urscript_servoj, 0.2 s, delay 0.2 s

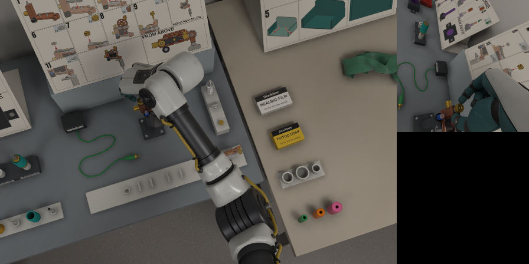R joints 39 33 71 47 -81 -32, 580 -434 220, 0 0 -100, 91 40 0, 10, tips 15 29 124, 15 64 126, 7 44 73, -10 40 65, -21 40 59. Torso joints 451. Base. Camera 200 -209 1327, 19 -22 -96, -75 -66 0
servoj([0.6808, 0.5686, 1.2427, 0.8207, -1.4174, -0.5619])
rq_move(228)
set_thumb([0.015, 0.029, 0.124])
set_index([0.015, 0.064, 0.126])
set_middle([0.007, 0.044, 0.073])
set_ring([-0.010, 0.040, 0.065])
set_little([-0.021, 0.040, 0.059])
set_torso([0.451])
set_base([0.000, 0.000, 0.0000])

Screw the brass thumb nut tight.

servoj([0.6748, 0.5684, 1.2493, 0.8212, -1.4161, -0.5587])
rq_move(250)
set_thumb([0.015, 0.033, 0.124])
set_index([0.015, 0.058, 0.126])
set_middle([0.006, 0.043, 0.074])
set_ring([-0.010, 0.041, 0.066])
set_base([0.000, 0.000, 0.0002])
